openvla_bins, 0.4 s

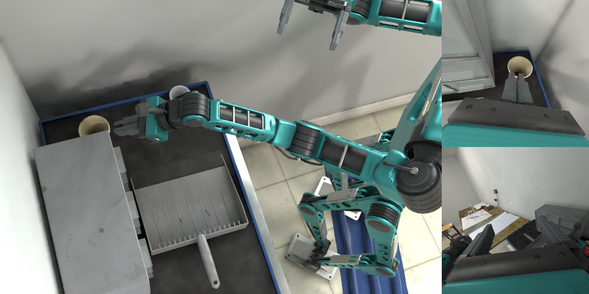R 167 -216 1069, -32 90 -29, -95 -31 8, 94. L -236 -44 1328, -86 18 48, 0 -93 36, 6. Camera 1373, 10 -36 -93

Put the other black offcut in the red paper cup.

128 128 128 128 128 128 255 133 130 146 123 148 169 50
